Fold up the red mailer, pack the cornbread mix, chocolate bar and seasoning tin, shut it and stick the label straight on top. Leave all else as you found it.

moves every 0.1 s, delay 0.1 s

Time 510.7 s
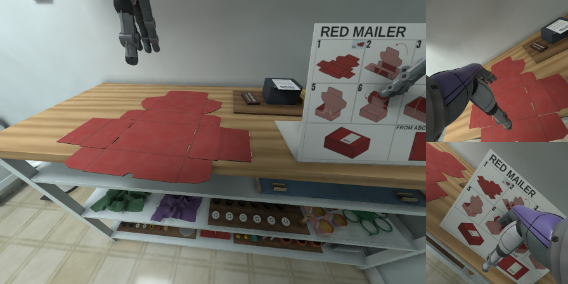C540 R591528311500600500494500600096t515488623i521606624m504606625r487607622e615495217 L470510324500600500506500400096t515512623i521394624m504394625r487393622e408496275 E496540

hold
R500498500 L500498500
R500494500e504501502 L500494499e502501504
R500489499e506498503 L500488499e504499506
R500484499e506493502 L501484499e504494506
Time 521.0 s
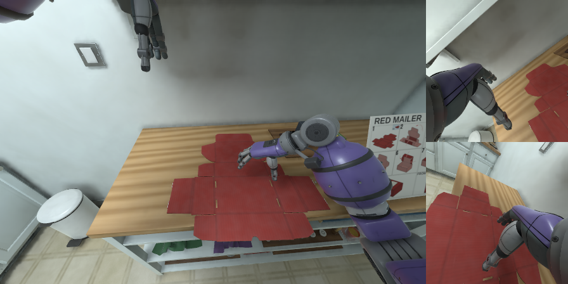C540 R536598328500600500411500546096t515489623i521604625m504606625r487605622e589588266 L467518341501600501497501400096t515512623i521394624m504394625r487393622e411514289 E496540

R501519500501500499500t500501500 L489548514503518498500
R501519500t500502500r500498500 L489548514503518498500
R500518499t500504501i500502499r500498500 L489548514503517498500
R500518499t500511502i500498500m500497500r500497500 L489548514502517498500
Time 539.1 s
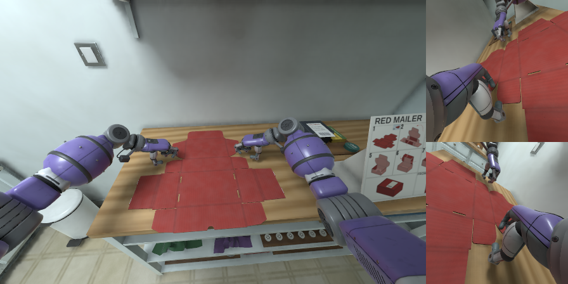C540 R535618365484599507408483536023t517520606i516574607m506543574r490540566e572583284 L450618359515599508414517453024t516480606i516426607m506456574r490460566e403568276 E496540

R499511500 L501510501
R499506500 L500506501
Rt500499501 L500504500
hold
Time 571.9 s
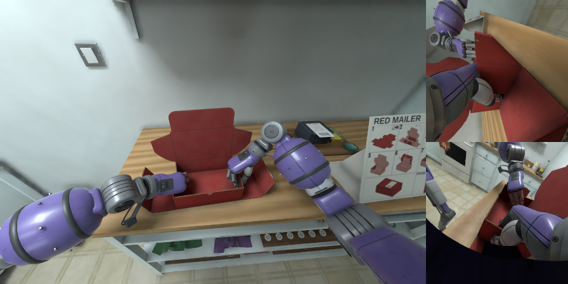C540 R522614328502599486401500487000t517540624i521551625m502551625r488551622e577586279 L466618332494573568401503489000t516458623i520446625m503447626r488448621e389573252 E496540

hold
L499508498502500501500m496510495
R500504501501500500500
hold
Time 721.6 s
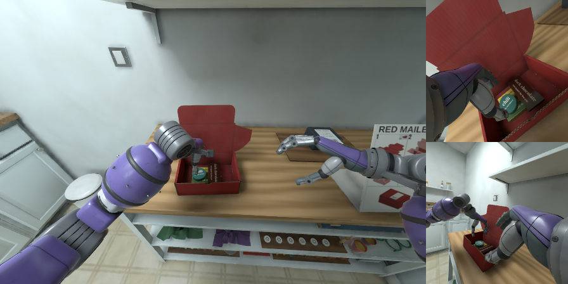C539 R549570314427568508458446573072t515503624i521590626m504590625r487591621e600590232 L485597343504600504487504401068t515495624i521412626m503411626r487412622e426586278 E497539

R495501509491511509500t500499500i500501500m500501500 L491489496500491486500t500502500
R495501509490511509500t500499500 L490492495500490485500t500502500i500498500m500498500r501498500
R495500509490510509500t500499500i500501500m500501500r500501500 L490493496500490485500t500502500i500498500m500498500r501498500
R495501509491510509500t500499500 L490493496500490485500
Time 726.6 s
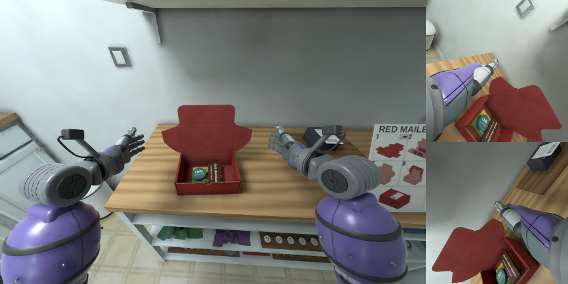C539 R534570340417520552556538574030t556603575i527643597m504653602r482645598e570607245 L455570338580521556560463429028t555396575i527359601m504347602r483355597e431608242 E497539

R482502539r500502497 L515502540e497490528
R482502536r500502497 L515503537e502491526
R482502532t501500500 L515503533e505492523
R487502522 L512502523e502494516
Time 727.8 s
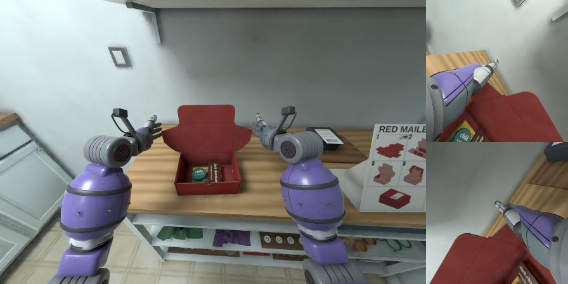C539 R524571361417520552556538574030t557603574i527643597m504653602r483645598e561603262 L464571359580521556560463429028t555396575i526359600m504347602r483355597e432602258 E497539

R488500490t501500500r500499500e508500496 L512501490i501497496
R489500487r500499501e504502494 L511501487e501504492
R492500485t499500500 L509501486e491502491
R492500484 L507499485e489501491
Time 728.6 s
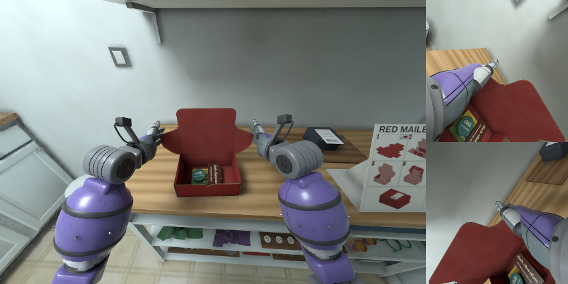C539 R518572351418521553557537573030t555604574i527643597m504655600r483649592e562606256 L470572349579521557561464430029t555396575i527359601m504345600r482351593e430605252 E497539

R488500486m500498503r500494508e499503493 L513500486r500505506
R487500488t500501500m500498503e506500496 L515500488i500501500m500503503r500506507
R486501489500498501500e508499497 L515501490i500497496m500503503r500506507
R487501489500497501500m499500500e504500496 L514501490500503498500
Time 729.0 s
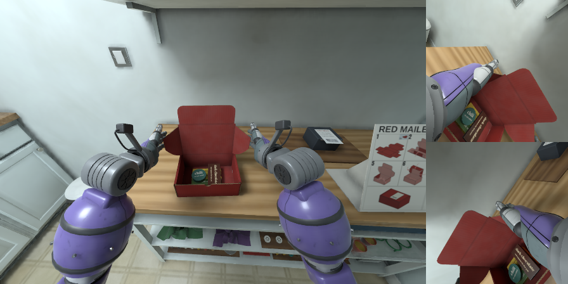C539 R514571345418521553557537574030t555604574i527643597m505654602r482646596e562607253 L474571343579521557561464429028t555396575i527360601m505346602r482354595e433607248 E497539

R489501488500494501500m500500499 L511501489500507499500r499505506
R492501487500489501500t501499500m500501499 L508501488500511499500m500499499
R495501487500486501500 L506501488500514499500
R497501487500485501500t500500501 L504501488500515499500i500501500r500501502
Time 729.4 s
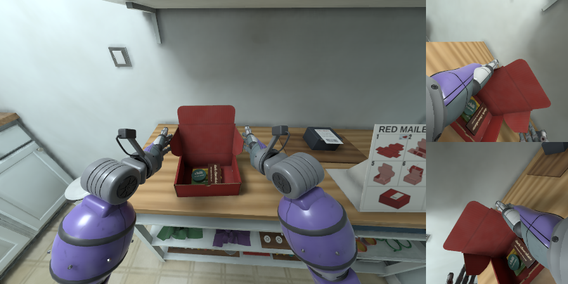C539 R510571339414520546550537578029t555604574i527643597m504653602r483643599e565607251 L479572338584521550554463425028t555396575i526359601m505348603r482357600e432607246 E497539

R498501487500483500500 L504501488500517499500i500498497r500501501
R498502488500481500500m500499500r500498502 L503501488500519500500r501502502
R498501492500485501500i500499501m500497503 L502501491500516500500i501497496r501501500
R499500496500492501500i500499502m500498502r500500499 Li501498497r500496494
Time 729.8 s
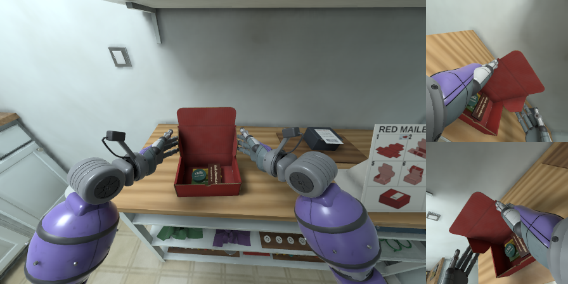C539 R508572333405521525531537588031t556604575i527644595m504655601r482643600e575603250 L480572332593520530535463414029t555396575i526358599m505347602r482360603e422604245 E497539

R505499497499498500500m500498502r500502497 L495499497500501499500i501498497
R515498497499503500500r500503497 L485498496500496500500i501498497m499500500
R525497495500506500500i500498502m500498502 L476497493500494500500
R531497492501506500500 L470496491500494500500i500498496
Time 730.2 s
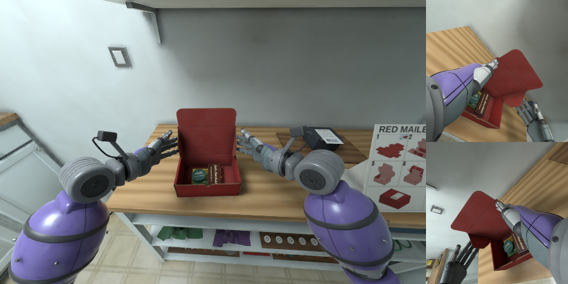C539 R511572331404520520527538589030t555604575i527644596m504654601r482644598e579602249 L478572330594520526532463413030t555396575i527357598m505347602r483358602e418603243 E497539

R535497489502504501500 L466497487501496499500i500498497r500497495
R538497485503501501500i500501499m500501500 L463497483503499499500i500498498r500497496
R536497484503499501500 L465497481503501500500
R529496486503498500500 L471497483503502500500
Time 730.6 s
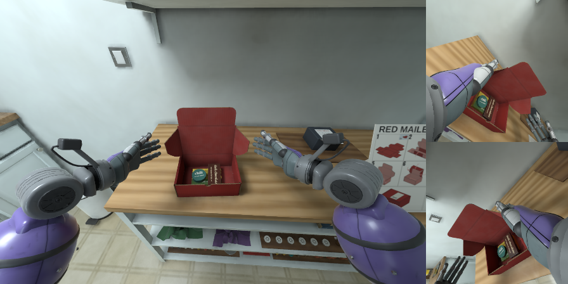C539 R526570327406519527532535588029t555604575i527643597m504653602r482645597e587600238 L464571325593519532536464414029t555396575i527357598m504347602r483358601e411601232 E497539

R520498491m500501499 L481498489i500498497
R510499496m500501498 L490499496501501500500
R503500499500499501500
hold
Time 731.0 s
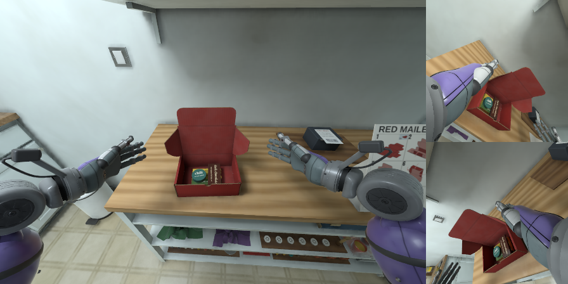C539 R534569322405518526530533589030t555604575i527644597m504654601r482645597e593597229 L455569320594518530535467412030t555396575i527356597m504347602r483358601e406599224 E497539

R500501500500500500500m500501498 Li500498498
Rm500501498
Rm500502497 Li500498497
R499500499502498497500
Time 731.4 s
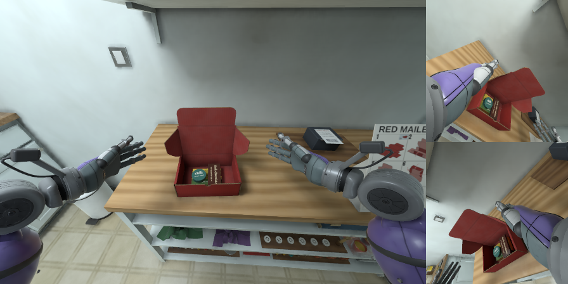C539 R535569322405518525530533590029t555604575i527644597m504651605r482645597e593597229 L455569320594518530535467412030t555396575i527355596m504347602r483358601e406599224 E497539

R499499497506493493500m500503496 Li500501501
R499499495509490489500
R499499495510489487500
R498499495510489487500 Li500501501
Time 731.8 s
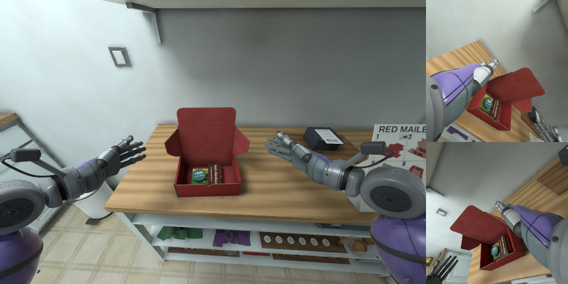C539 R534569321405525519525524594028t555604575i527644597m504651606r482645597e596594230 L455569320594518530535467412030t555396575i527356596m504347602r483358601e406599224 E497539

R498499495511489488500
R498499495510490488500
R498499494510490487500
R497499494510489487500
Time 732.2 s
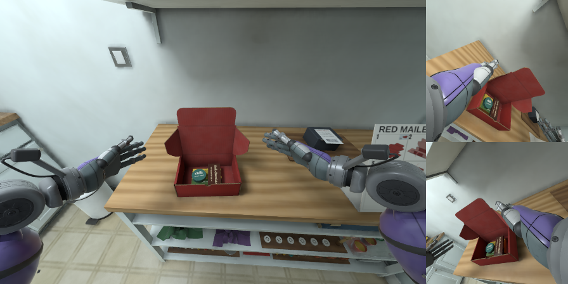C539 R533570318409541509512505599028t555604575i527644597m504651606r482645597e602589231 L455569320594518530535467412030t555396575i527357597m504347602r483358601e406599224 E497539

R497499495510489488500
R497498497510490488500
R496498497510489487500
R495498497510489487500
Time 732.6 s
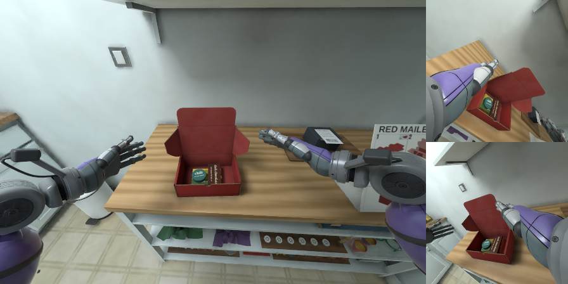C539 R532570316417556503497490599028t555604575i527644597m504651606r482645597e606584234 L455569320594518530535467412030t555396575i527357597m504347602r483358601e406599224 E497539

R495499498511490488500
R493497500512491489500
R489496503514492490500
R486495506515493490500
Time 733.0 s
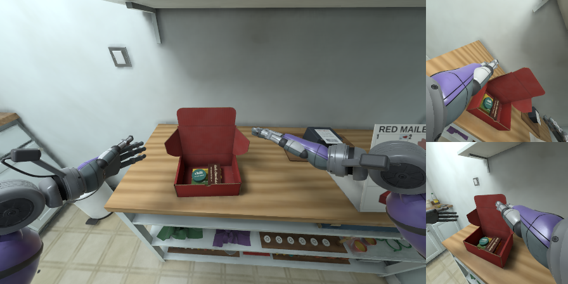C539 R530570315429570502479476595028t555604575i527644597m504651606r482645597e609580239 L455569320594518530535467412030t555396575i527357597m504347602r483358601e406599224 E497539

R484495509515493490500
R484494510514493490500
R484494511515493490500
R484494511515493490500
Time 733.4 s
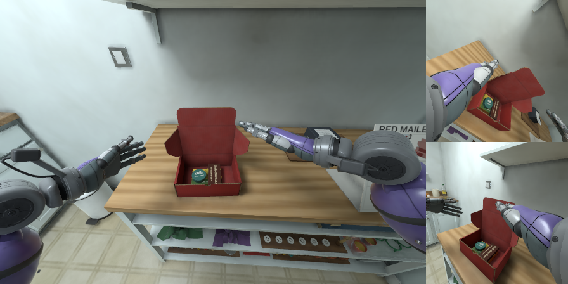C539 R525568319440579510464461585028t555604575i527644597m504651606r482645597e608578248 L455569320594518530535467412030t555396575i527357597m504347602r483358601e406599224 E497539

R484494510515493491500
R484495510515493491500
R484495510515494490500
R485495512514494491500
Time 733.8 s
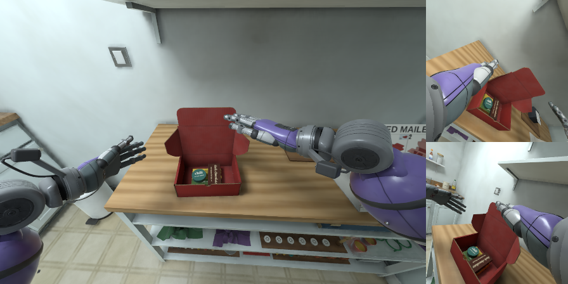C539 R518566324450583523449450570028t555604575i527644597m504651606r482645597e604578257 L455569320594518530535467412030t555396575i527357597m504347602r483358601e406599225 E497539

R484496514514494491500
R483499521511496494500
R481502531507499499500
R480503539504502502500 L500501500
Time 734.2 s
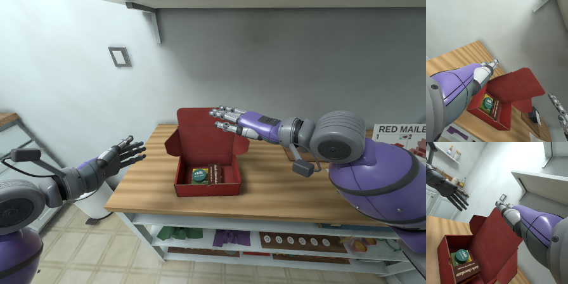C539 R512564331458584535438445556028t555604575i527644597m504651606r482645597e598579266 L455569320594518530535467412030t555396575i527357597m504347602r483358601e406599225 E497539

R480504541503503503500
R480504540503503503500
R483505537503502503500
R488504527502502503500
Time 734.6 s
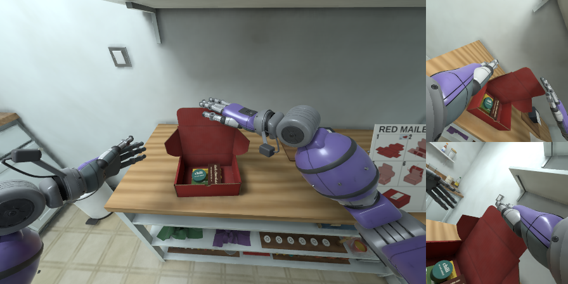C539 R503566348457581540441441555028t555604575i527644597m504651606r482645597e587582276 L455570320594518530535467412030t555396575i527357597m504347602r483358601e406599224 E497539

R494502514
hold
hold
Lr500501500
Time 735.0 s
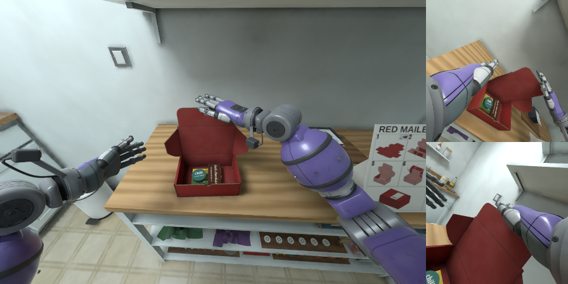C539 R500567356456579542443439555028t555604575i527644597m504651606r482645597e582582279 L455570320594518530535467412030t555396575i527357597m504347602r483358601e406599224 E497539

Lr500497496
hold
R500503496
R500507488
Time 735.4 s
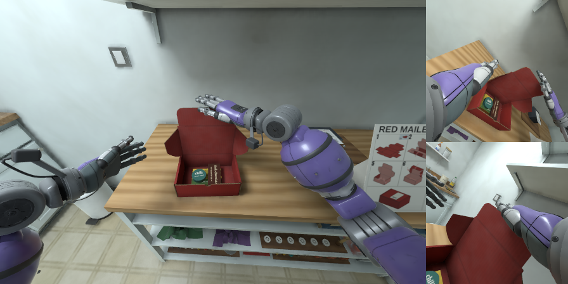C539 R500567356456579542443439555028t555604575i527644597m504651606r482645597e582582279 L455570320594518530535467412030t555396575i527357597m504347602r483359602e406599224 E497539

R501510482
R501510479
R500510478m500503497
R501510478m500502497
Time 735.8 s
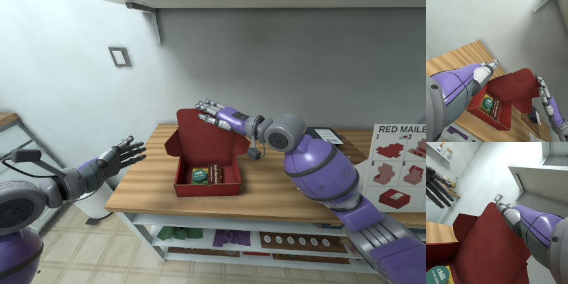C539 R500570349455579543443438554029t555604575i527644597m504652604r482645597e584585274 L455570320594518530535467412030t555396575i527357597m504347602r483358601e406599224 E497539

R501511479m500501498 L500500500
R500512479i500498502m500501498r500500499
R500514479m500500499
R500516480i500496504m500499501r500498502
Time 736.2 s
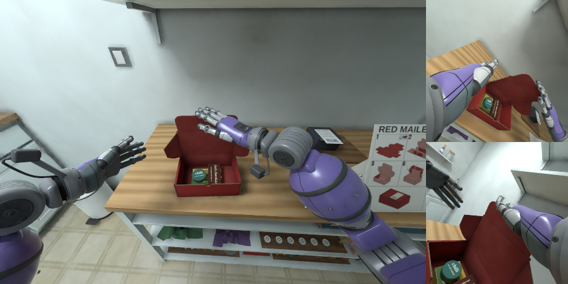C539 R500573340455578544444437554031t555604575i527646594m504654601r482646596e587589268 L455570320594518530535467412030t555396575i527357597m504347602r483358601e406599224 E497539

R501518481i500496505r500499502
R501520483i500495507 Lr500501500
R501522485i500495507m500498502 Lr499497496
R501523486499498499500i500495507r500497504
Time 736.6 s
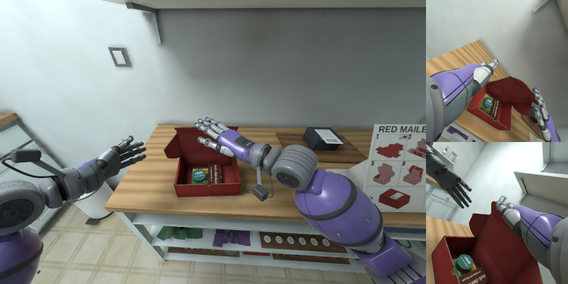C539 R500578332455578544444437554031t555604575i527646593m504654601r482647595e589592260 L455570320594518530535467412030t555396575i527357597m504347602r483358602e406599224 E497539

R502523487499497499500i500496504m500500501
R502522487498496499500m500501500
R502522490498497499500i499496504r500499501e507500486 Lr500497496
R501524496499498499500i500502498e503502488
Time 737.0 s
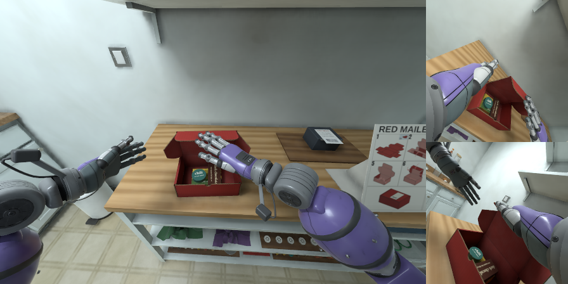C539 R501586326454578542442438552028t555604575i527641600m504654602r482646597e592593252 L455570320594518530535467412030t555396575i527357597m504347602r482358601e406599224 E497539

R500524502i500503496
R500524507m501498501r501496504
R500519508i500503496
R500511505r501494507
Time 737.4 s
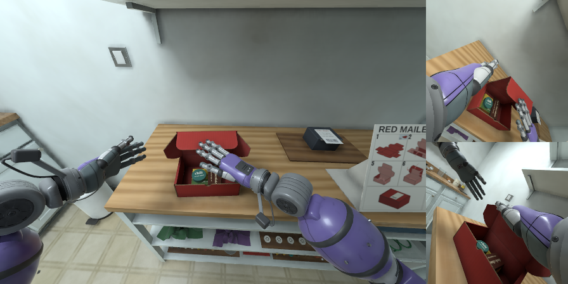C539 R501595326453578541441437551029t555604575i527642599m504655601r482648593e593594248 L455570320594518530535467412030t555396575i527357597m504347602r483358601e406599224 E497539

R500498500m500499501r501494507
R500484496m500500501
R503473499r501493507
R508468508498499499500r500494507
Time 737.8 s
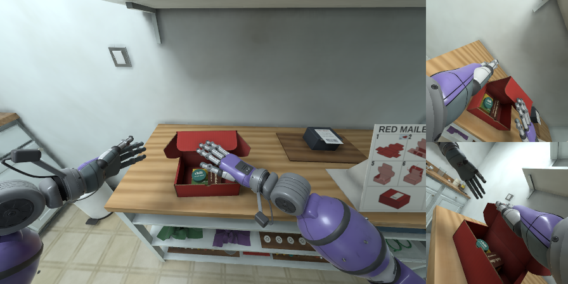C539 R501594326453578541440438551029t555604575i527644597m505653602r483646595e593593249 L455570320594518530535467412030t555396575i527357597m504347602r483358601e406599224 E497539

R513468515497498498500r500493507
R517469518497497498500r500494506
R526473517497497497500r500496504
R536482513497496496500r499502499
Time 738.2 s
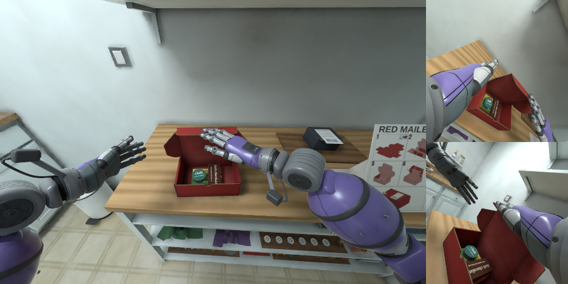C539 R506581331454581538438441551030t555604575i527644596m505653602r483639603e598585259 L455570320594518530535467412030t555396575i527357597m504347602r483358601e406599224 E497539

R543490511497496495500r499505496
R546493510496496495500r499506494e524470493
R543493509496496495500e517477493
R537495507496496496500
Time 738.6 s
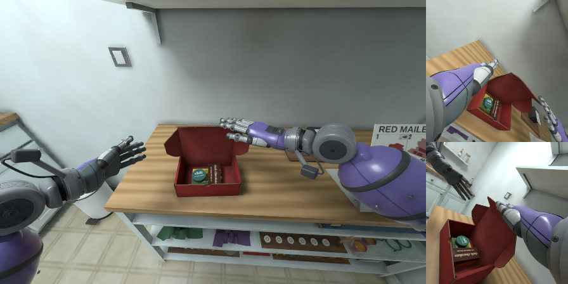C539 R524575336458585531431448550030t555604575i527644596m505653602r482643600e609570259 L455569320594518530535467412030t555396575i527357597m504347602r483358601e406599224 E497539

R526496505497497497500
R513499503
hold
hold
